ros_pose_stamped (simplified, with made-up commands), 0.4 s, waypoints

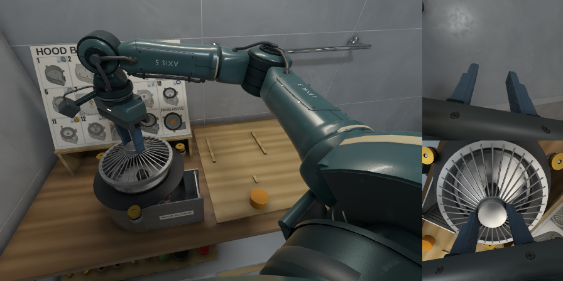R 485 -130 1012, 0 1 -100, 96 29 0, 39. L -144 375 396, -42 -10 -90, -75 59 29, 41. Base. Head -40 40. Camera 95 -54 1315, 59 -49 -64, -64 -77 0
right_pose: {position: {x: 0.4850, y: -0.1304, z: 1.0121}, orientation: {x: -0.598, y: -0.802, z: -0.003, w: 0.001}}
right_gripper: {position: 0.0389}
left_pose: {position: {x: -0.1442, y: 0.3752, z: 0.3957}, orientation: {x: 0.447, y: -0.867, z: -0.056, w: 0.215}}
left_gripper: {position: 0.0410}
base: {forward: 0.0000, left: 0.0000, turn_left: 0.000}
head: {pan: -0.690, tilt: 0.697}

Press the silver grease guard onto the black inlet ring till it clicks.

right_pose: {position: {x: 0.4846, y: -0.1272, z: 0.9894}, orientation: {x: -0.598, y: -0.802, z: 0.001, w: 0.001}}
right_gripper: {position: 0.0281}
base: {forward: -0.0002, left: 0.0001, turn_left: 0.000}
